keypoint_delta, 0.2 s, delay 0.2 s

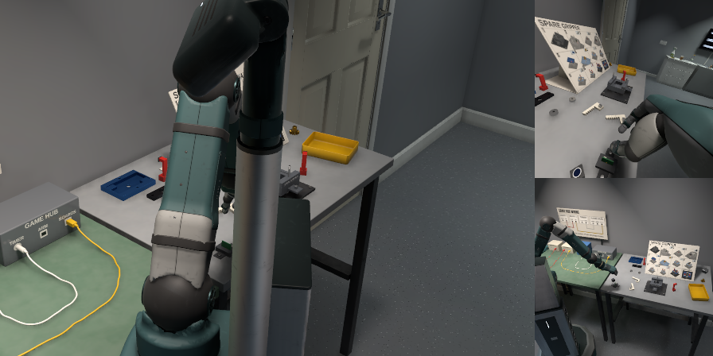R -37 879 1424, -35 89 29, 67 3 74, 8, tips 15 30 124, 16 63 125, 6 43 74. Base. Camera 1017, 3 49 87, 100 -6 0

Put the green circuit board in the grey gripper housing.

R511575504498500500505499505t500500500i500500500m500500500 B500500500
